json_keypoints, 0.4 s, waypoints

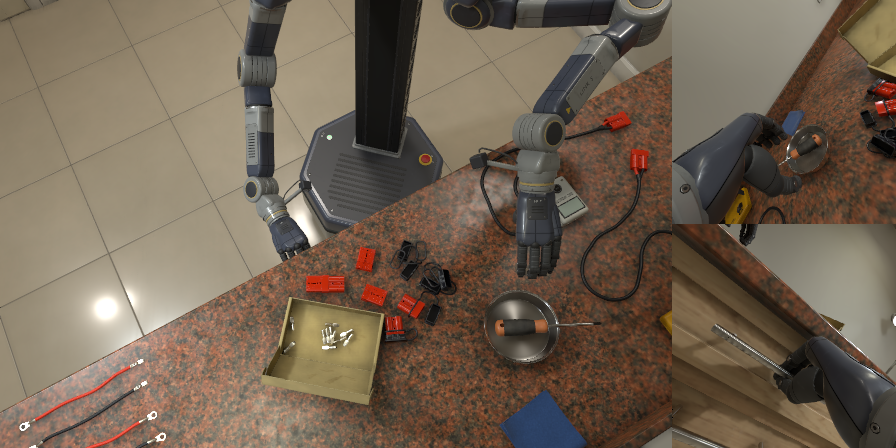R 585 -10 785, 55 56 -62, 43 44 79, 0, tips 16 46 122, 22 51 126, 5 45 121, -11 44 120, -27 55 109. L 536 417 1073, 25 18 -95, -94 -17 -28, 60, tips 15 -9 125, 21 -84 126, 4 -84 125, -12 -85 121, -28 -87 109. Camera 972 210 2125, -35 -13 -93, -28 96 -3
{"right": {"points": [517.9, -76.9, 858.7, 580.2, -14.3, 776.9, 588.8, -5.5, 792.6], "thumb": [15.5, 46.1, 121.7], "index": [22.5, 51.2, 125.8], "middle": [5.0, 45.3, 121.0], "ring": [-11.4, 44.0, 119.8], "little": [-26.7, 54.7, 109.0]}, "left": {"points": [505.9, 394.8, 1187.1, 498.7, 409.8, 1061.7, 574.2, 423.3, 1084.4], "thumb": [15.0, -9.3, 124.6], "index": [21.1, -84.4, 125.8], "middle": [3.6, -84.1, 125.5], "ring": [-12.4, -84.6, 121.4], "little": [-27.5, -86.9, 109.3]}}

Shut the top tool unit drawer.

{"right": {"points": [533.6, -59.5, 860.8, 595.8, 3.1, 778.9, 604.4, 11.9, 794.6], "thumb": [18.5, 72.1, 107.7], "index": [19.2, 34.0, 117.7], "middle": [5.1, 44.0, 120.3], "ring": [-11.3, 43.7, 119.6], "little": [-27.7, 53.7, 109.0]}, "left": {"points": [506.8, 395.8, 1186.5, 499.4, 410.7, 1061.1, 575.2, 424.3, 1083.9], "thumb": [15.3, -8.6, 124.3], "index": [21.0, -84.6, 125.8], "middle": [3.7, -84.3, 125.5], "ring": [-12.4, -84.4, 121.3], "little": [-27.4, -86.9, 109.3]}}
